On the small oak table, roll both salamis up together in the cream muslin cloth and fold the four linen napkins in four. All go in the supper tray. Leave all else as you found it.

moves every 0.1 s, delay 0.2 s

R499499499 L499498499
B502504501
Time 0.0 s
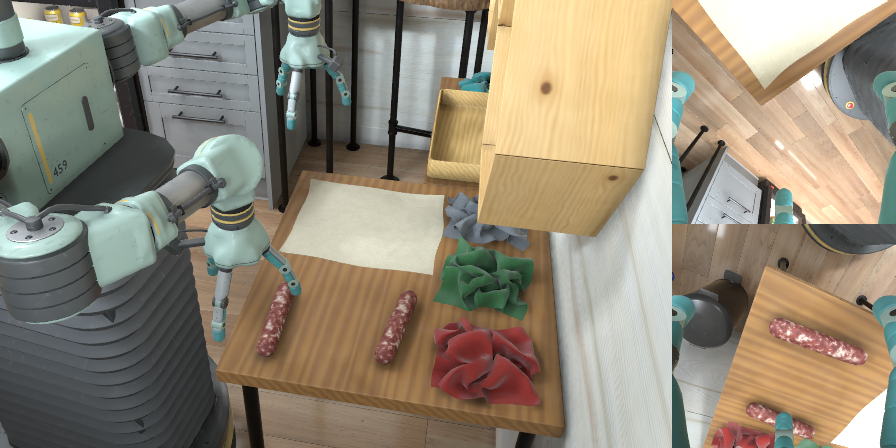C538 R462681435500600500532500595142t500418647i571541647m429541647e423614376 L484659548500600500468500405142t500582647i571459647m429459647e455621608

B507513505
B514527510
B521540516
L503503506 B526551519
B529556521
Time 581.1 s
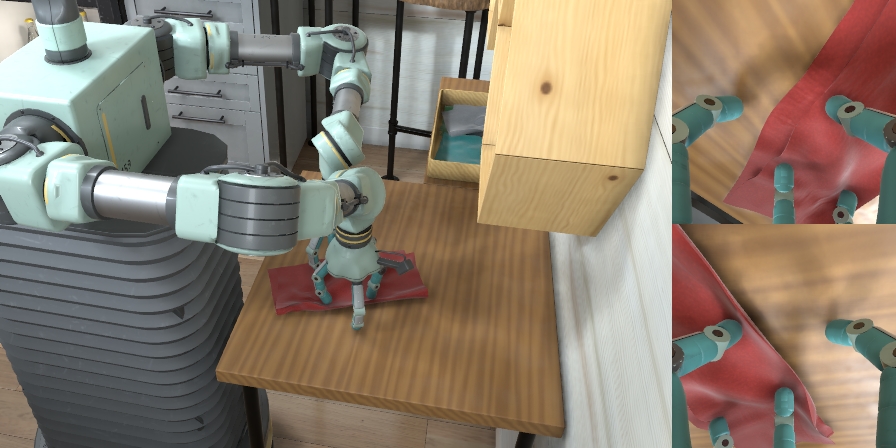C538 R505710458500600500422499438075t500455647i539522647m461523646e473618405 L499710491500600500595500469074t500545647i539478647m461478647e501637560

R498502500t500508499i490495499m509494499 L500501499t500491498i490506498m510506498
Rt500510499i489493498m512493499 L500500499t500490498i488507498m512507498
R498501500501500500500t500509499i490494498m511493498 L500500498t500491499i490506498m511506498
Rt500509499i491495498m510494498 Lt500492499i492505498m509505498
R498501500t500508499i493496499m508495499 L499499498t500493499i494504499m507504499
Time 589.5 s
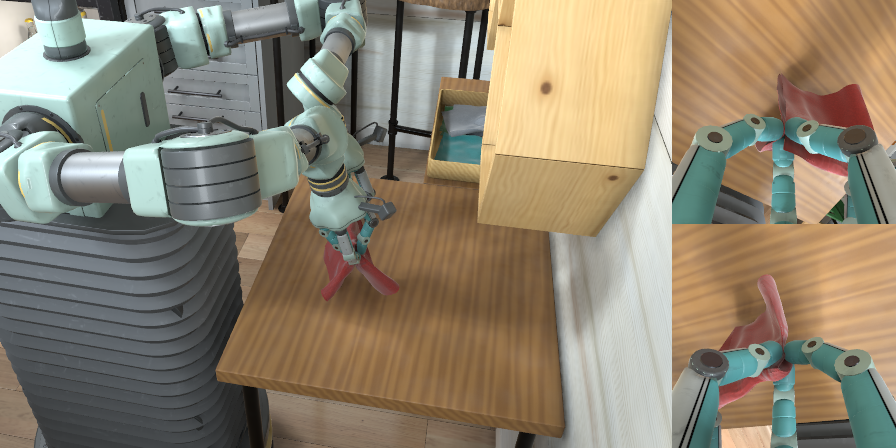C538 R506679458527596509416528454003t500490645i508503644m492504644e464598393 L506679486526596490582472450002t500509645i508496644m493495644e500615560

R502490497500506493500 L507490497500506493500
R502491497500506493500 L508491497500506493500
R503491497499506493500 L509491497499506492500
R503493497499507493500 L509493497499506492500
R503494498499507492500 L510494497499506492500
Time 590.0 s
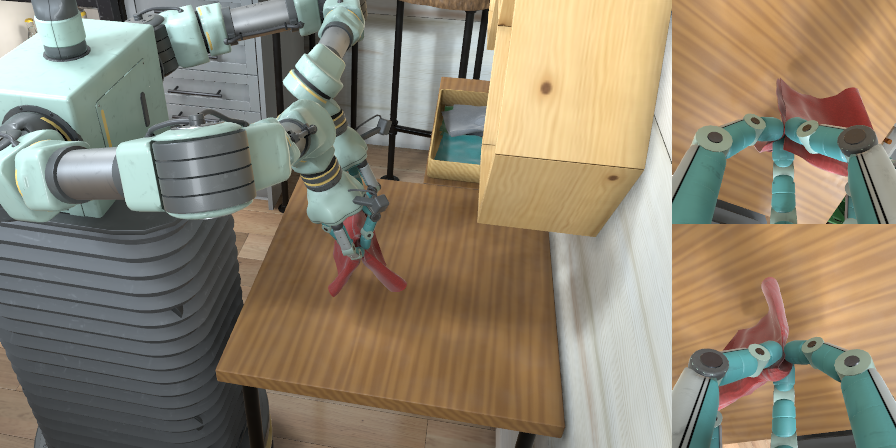C538 R507676457537593506415536461003t500490645i508503644m492504644e463595393 L510675484535593487574465443002t500509645i508496644m493495644e500611560

R503496498499507492500 L510495497499506493500
R503497498499507493500 L510496496499506493500
R502498498499505495500 L506497497499504495500
R501498499 L503498498
hold
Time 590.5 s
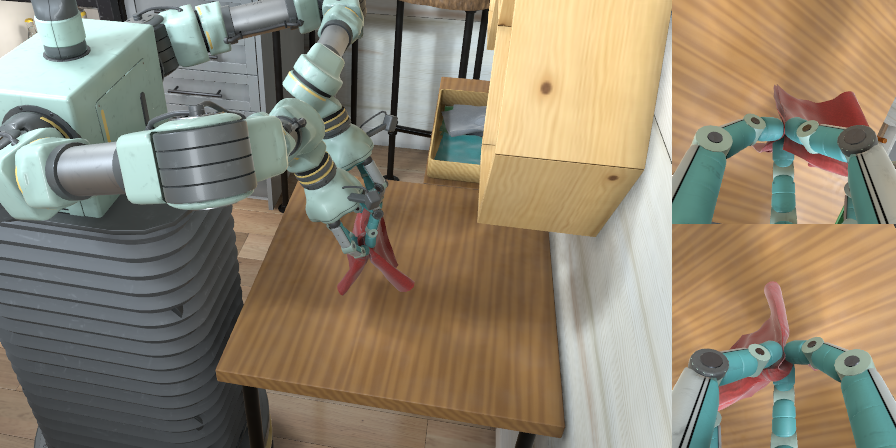C538 R509674456546589500416544468003t500490645i508503644m492504644e463593394 L514674483543589482565456438002t500509645i508496644m493495644e499610561

hold
hold
hold
hold
hold
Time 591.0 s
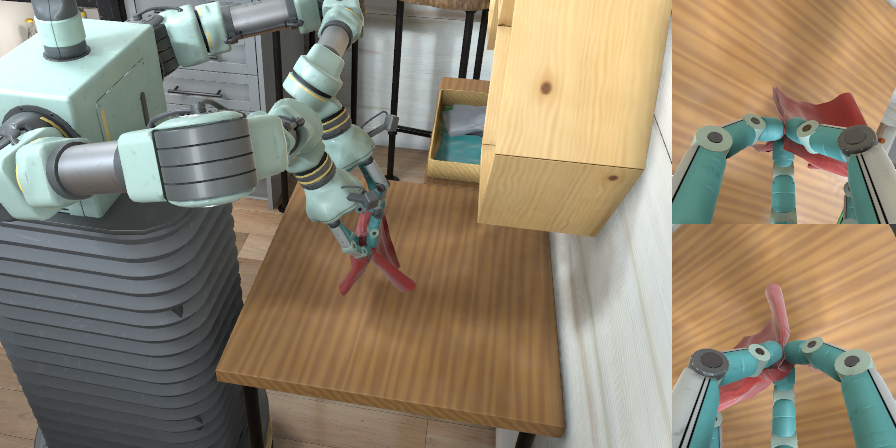C538 R510674456548588499416545469003t500490645i508503644m492504644e463593395 L515673482544588481564455438002t500509645i508496644m493495644e499610561

B500501500
B500506500
B500514500
L499499502 B499524500
B499534500
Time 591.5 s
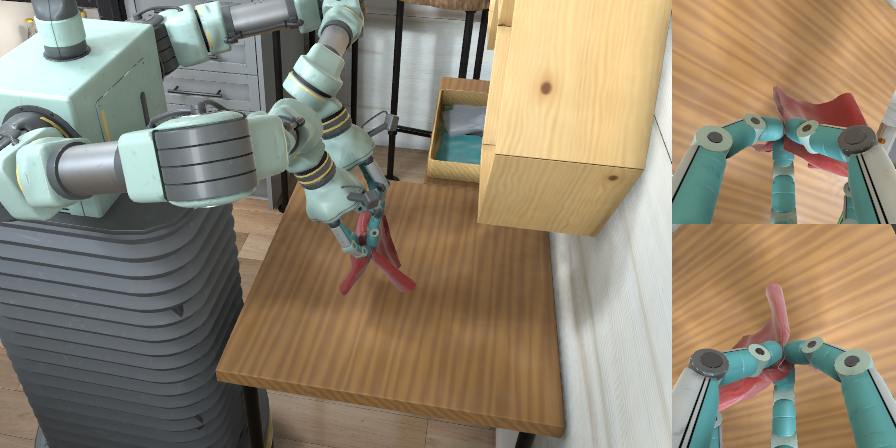C538 R510674456548588500416545469003t500490645i508503644m492504644e463593395 L515673483544588482564455437002t500509645i508496644m493495644e500611562

B499543500
B499551500
B499558501
B499563501
B498567500
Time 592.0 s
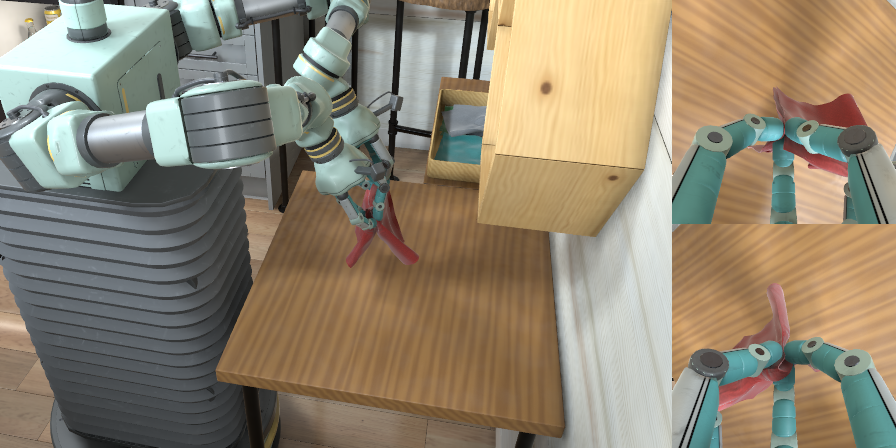C538 R513674473548588499416545469003t500490645i508503644m492504644e467593413 L518673500544588482564455438002t500509645i508496644m493495644e503611580

B498571500
B498574500
B499575501
B498574501
B498572501
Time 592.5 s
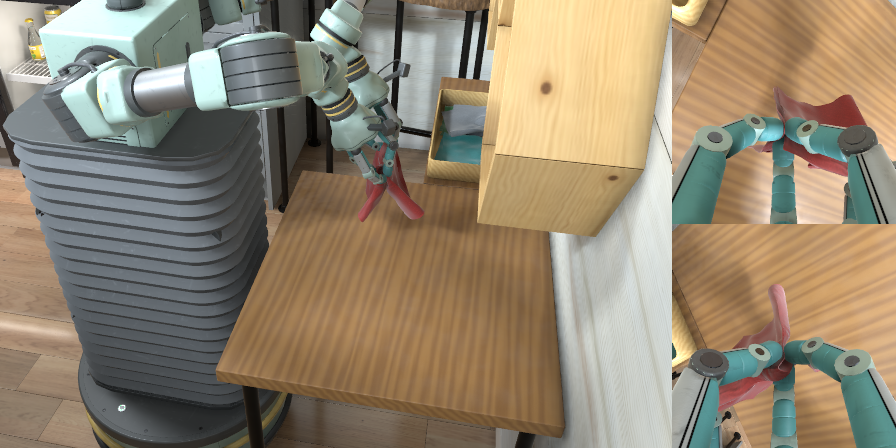C538 R520674511548588499416545469003t500490645i508503644m492504644e473593446 L526673537544588482564455438002t500509645i508496644m493495644e509611613

B498569500
B499565500
B499560500
B499553500
B499545500
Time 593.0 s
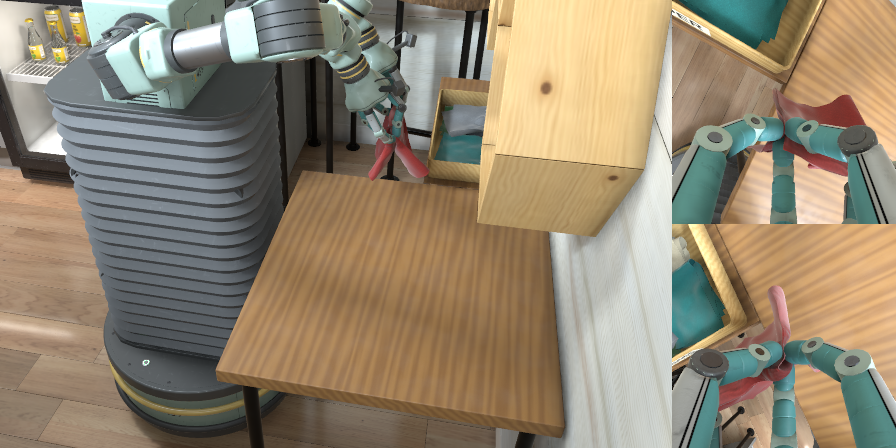C538 R527674546548588499416545469003t500490645i508503644m492504644e480593481 L532673572544588481564455438002t500509645i508496644m493495644e516611648

B499537501
B499528501
B500519500
B500509500
hold
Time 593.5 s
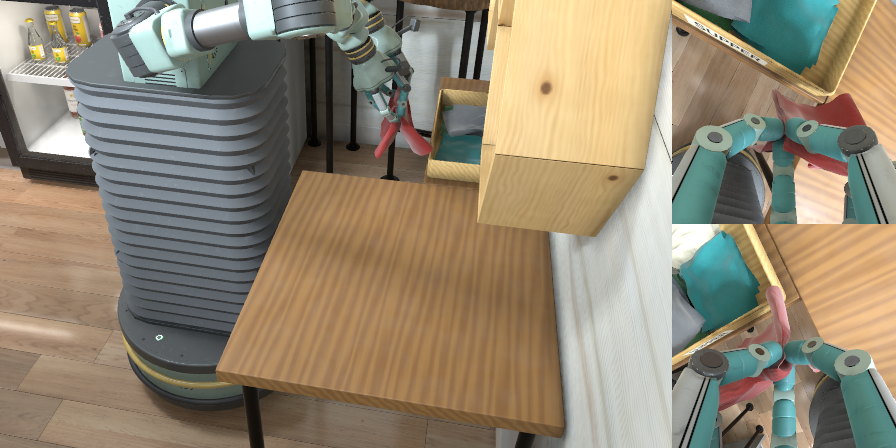C538 R531674565548588499416545469003t500490645i508503644m492504644e484593502 L536674592544588481564455438002t500509645i508496644m493495644e520610669

hold
hold
hold
hold
hold
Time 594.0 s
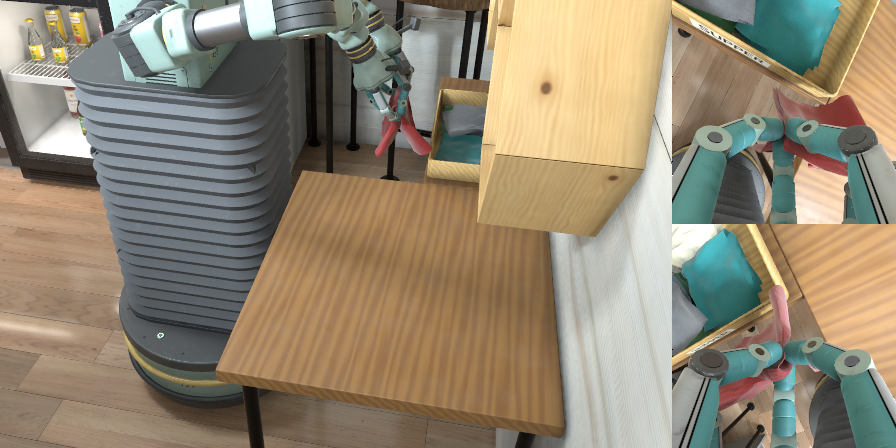C538 R531674565548588500416545469003t500490645i508503644m492504644e485593505 L536673592544588482564455438002t500509645i508496644m493495644e521610671

hold
hold
hold
R498499507500499501500 L498500507500500501500
R497500514501499503500 L497501514500500503500
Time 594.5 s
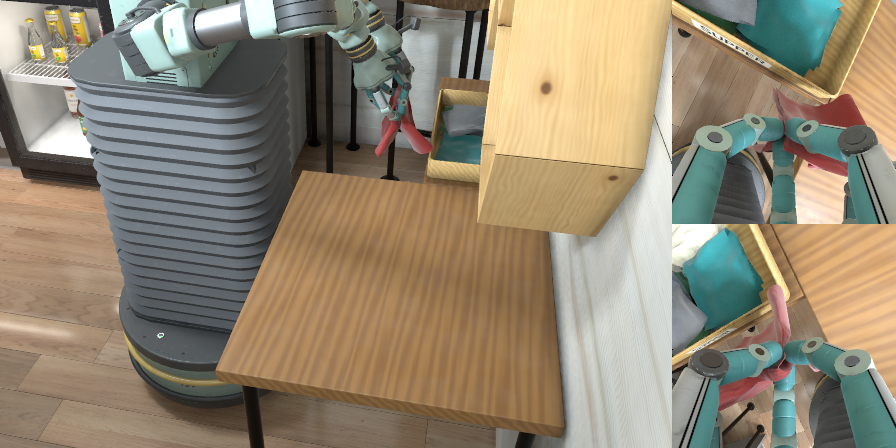C538 R531674566548588499416545469003t500490645i508503644m492504644e485593505 L537673593544588482564455438002t500509645i508496644m493495644e521611672

R496501521501499504500 L497503520501500504500
R496503522501500504500 L497503521501500504500
R496504521500500504500 L498505520501501504500
R497505518501501503500 L498505518501501504500
R498506515501501503500 L498506516
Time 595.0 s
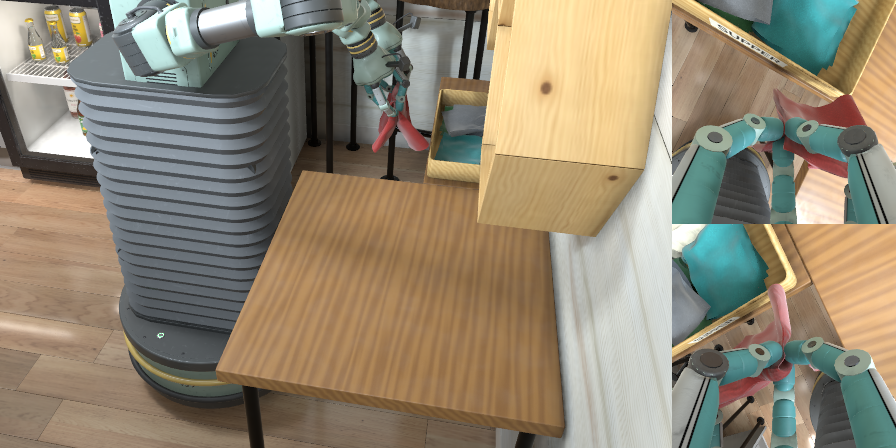C538 R530675572544590501415542469003t500490645i508503644m492504644e487594509 L536675599540590482566458438002t500509645i508496644m493495644e519611677

R498507513 L498507514501501502500
R498508511 L499507512
R499508510500500501500 L500508510500500501500
R500509508 L500509508
R500511506 L500512506
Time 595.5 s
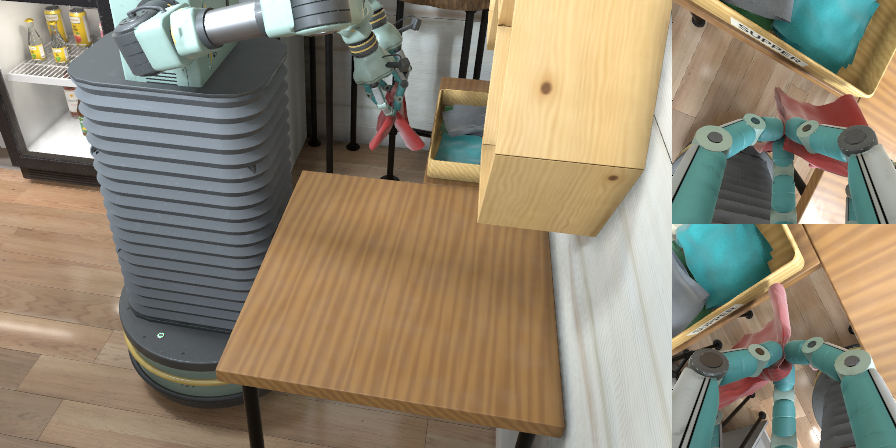C538 R530678578541591501413539470003t500490645i508503644m492504644e491596514 L536678605537591483567461436002t500509645i508496644m493495644e518614684

R501514505 L500514505
R501516504500500499500 L501516504500500499500
R501515503500500498500 L501515503
R501513501 L502513501500500498500
R503510500500500498500 L504509499500500498500
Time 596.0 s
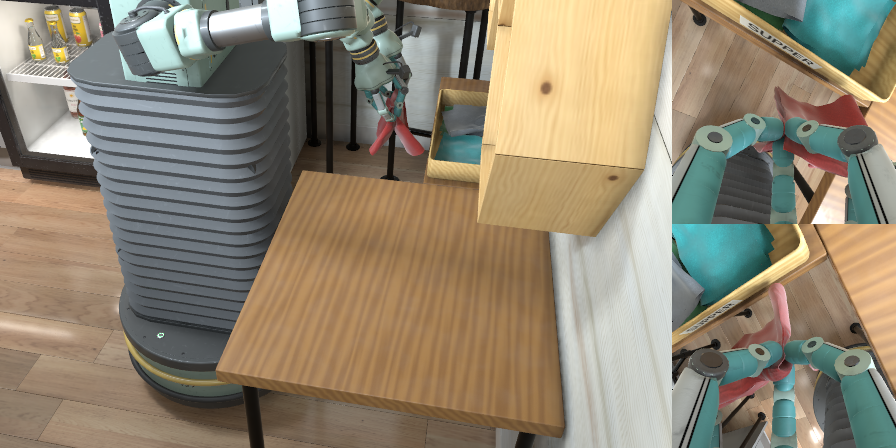C538 R531683581540592501413539470003t500490645i508503644m492504644e493600518 L536683607536591483567461437002t500509645i508496644m493495644e517618687

R507506498500500497500 L507506498500500497500
R512504497499500496500 L512504497499500496500
R516503496499500496500 L516503496499500496500
R519502496499500496500 L519502496499500495500
R520502495499500495500 L520501495499500495500
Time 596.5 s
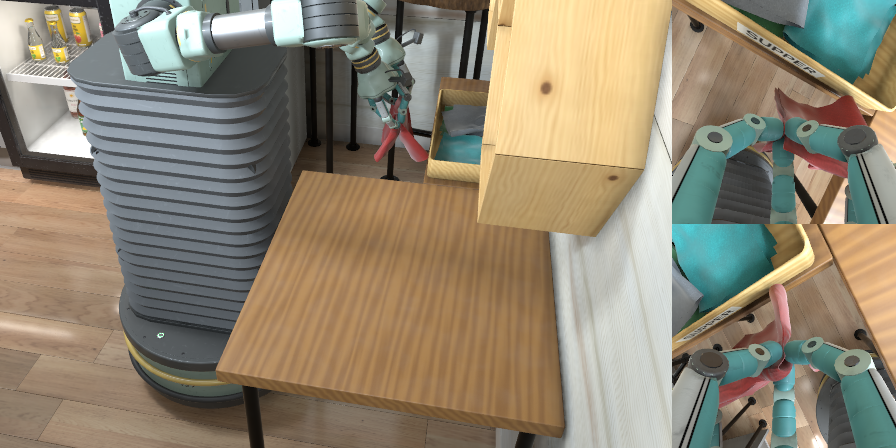C538 R534688581544590500415542469003t500490645i508503644m492504644e494604519 L540688607540590482565458437002t500509645i508496644m493495644e517621687

R519501495499500495500 L519501495499500495500
R518501495499500495500 L518501495499500495500
R518500496500501495500 L518500496499500495500
R518500496500501495500 L517500496499500495500
R518500496499501495500 L518500496499499495500
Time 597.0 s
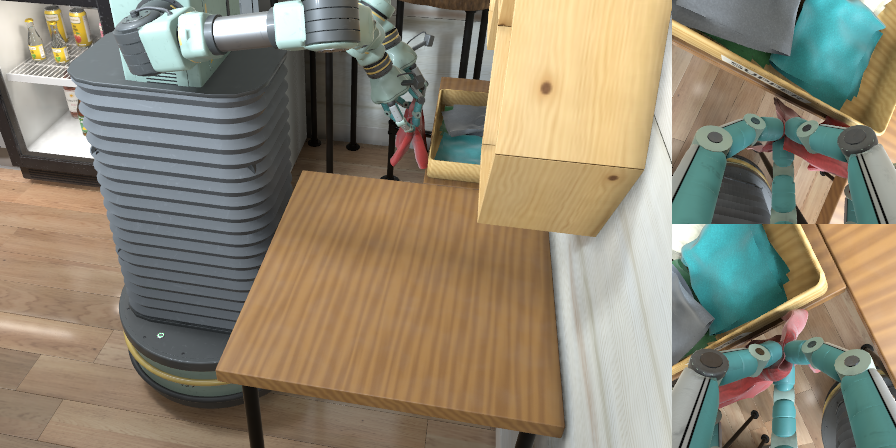C538 R542689579549587499417546469003t500490645i508503644m492504644e495606519 L548689605545587481563453437002t500509645i508496644m493495644e518623685

R517500496499500495500 L517500496499499496500
R512500497 L512499497
L506499498500500498500
hold
hold
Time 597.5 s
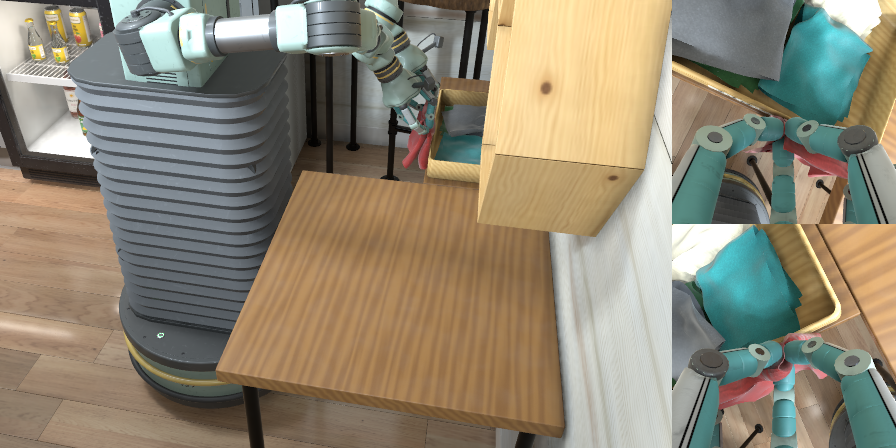C538 R549689578554584498420551469003t500490645i508503644m492504644e496608520 L555689604550584480561449439002t500509645i508496644m493495644e518625684

hold
hold
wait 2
R505499498 L505499498
R511500496500500499500 L511499497500500499500
R517500495 L517500496
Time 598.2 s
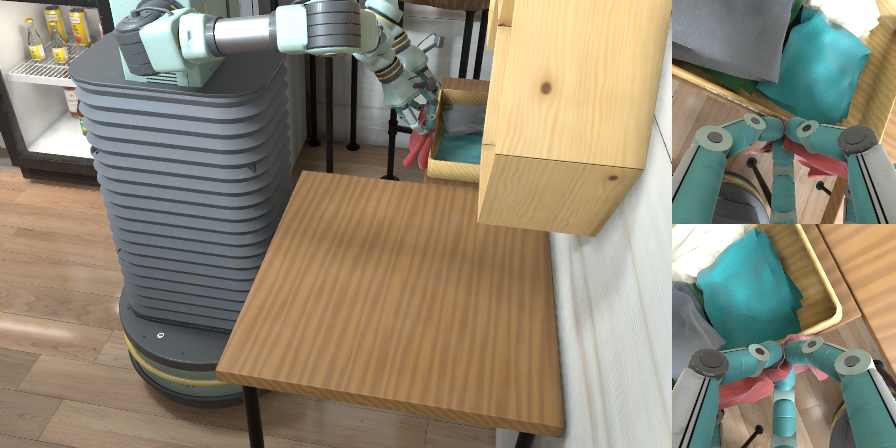C538 R550689577555584498420551469003t500490645i508503644m492504644e496608520 L555689604551584480560449438002t500509645i508496644m493495644e518625684

R519501495 L519501495
R519501495 L520501495
R519502496 L520501495
R519502496 L519501495
R519502496 L519502496
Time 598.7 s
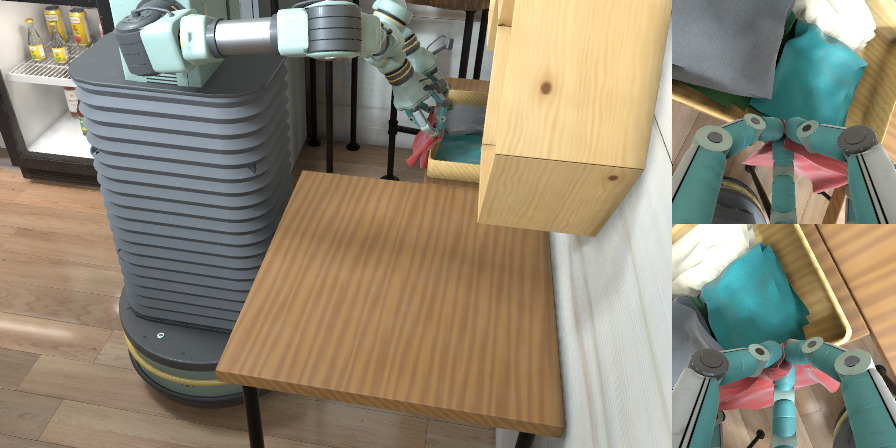C538 R555690576555583497420552469003t500490645i508503644m492504644e496610520 L561690603551584480560449438002t500509645i508496644m493495644e519626682

R519502495 L519502496
R519502495 L519503496
R519503495 L519502495
R519503496 L519503495
R518503496 L518503496
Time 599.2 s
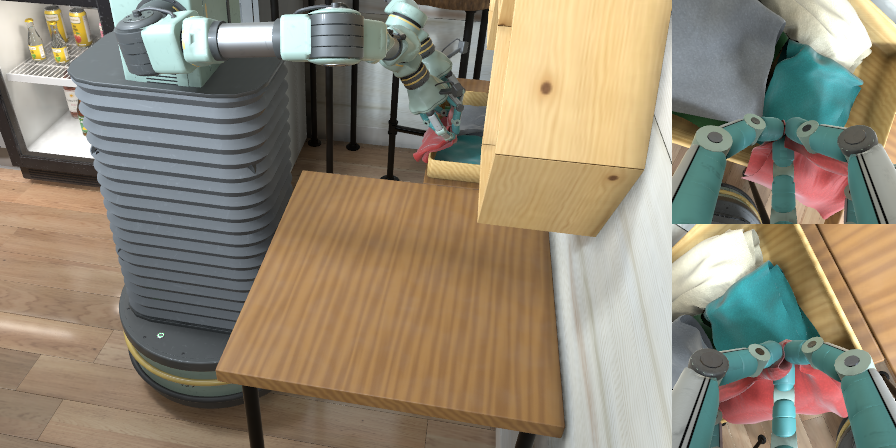C538 R564691574555583497420552469003t500490645i508503644m492504644e497613521 L569691601551584480560449438002t500509645i508496644m493495644e520628679

R518504496 L519504496
R518504496 L518504496
R519505495500500500500 L519505495
R518506495 L518505496500500500500
R517506496 L517506495500500501500
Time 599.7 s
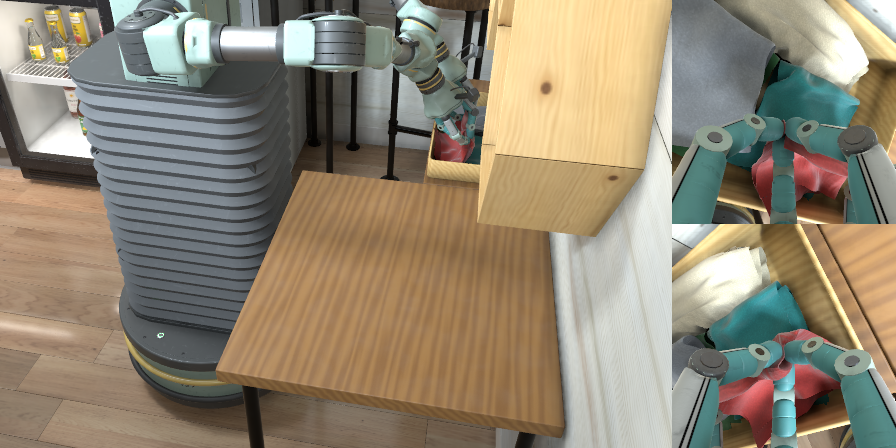C538 R573693572555583497420552469003t500490645i508503644m492504644e498617523 L578694599551584480560449438002t500509645i508496644m493495644e521630674

R515506496500500501500 L515506496
R513506497 L513506497
R508504497 L508504498
L504501499500500500500
R500499499
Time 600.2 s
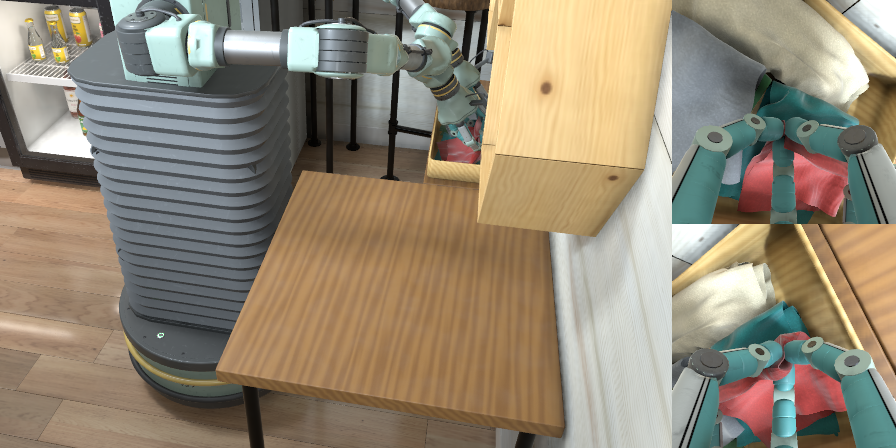C538 R580696571554584498420551469003t500490645i508503644m492504644e499622527 L586697597550584480560449438002t500509645i508496644m493495644e522632670

hold
hold
hold
R502501499 L503500499
R506503498501500501500 L506503498500500501500
R509505498 L509505497
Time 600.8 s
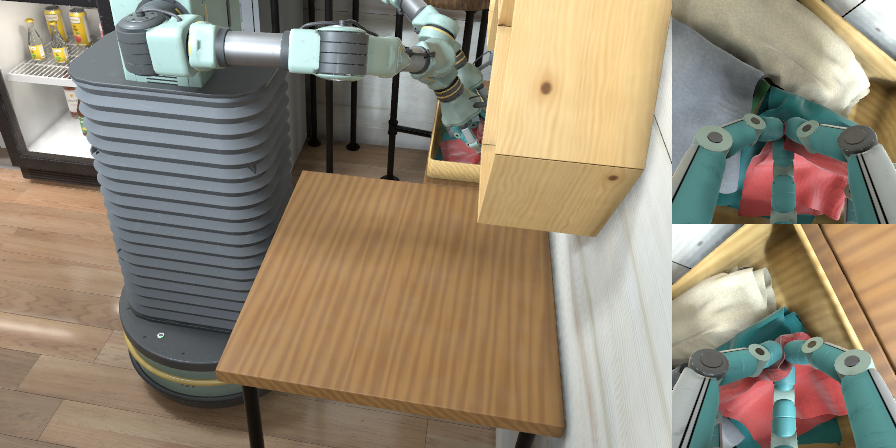C538 R581697570554584498420551469003t500490645i508503644m492504644e500623528 L587697597550584480560449438002t500509645i508496644m493495644e522633669

R509505498501500502500 L509505497500500502500
R507505498 L507505497
R505505498 L505505498501500502500
R503505498500500501500 L503506499
R503505498500500501500 L503505499
